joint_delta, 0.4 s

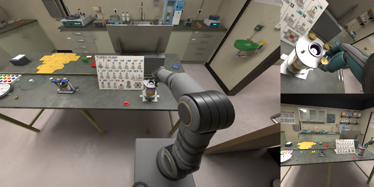R joints -17 8 -8 111 -33 29 51, 527 37 197, 5 -2 -100, 95 -30 5, 23, tips 13 20 105, 20 56 106, 5 55 105. Torso joints 569. Base. Head 0 50. Camera 17 159 687, 64 0 -77, 0 -100 0

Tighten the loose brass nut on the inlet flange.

R444533483459417617722481t503533487i498486494m500488493
